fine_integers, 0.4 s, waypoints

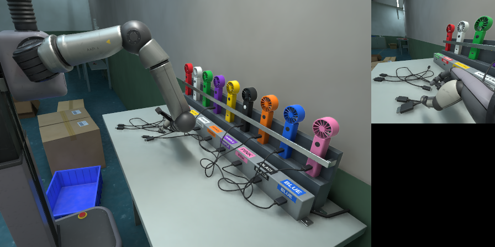R 436 -180 861, -40 63 -67, 77 63 14, 19, tips 13 18 104, 13 61 105, 6 37 62, -8 34 55. Base. Camera 107 -941 1269, 45 78 -43, 87 -49 1
43586,-18042,86083,-9536,-21787,-6005,1854,1287,1773,10418,1289,6079,10541,568,3695,6226,-830,3386,5504,0,0,0

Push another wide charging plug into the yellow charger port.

42061,-17375,83453,-3866,-22943,-1930,1832,1309,1798,10424,1287,6089,10543,567,3719,6163,-829,3416,5479,-2,-19,0
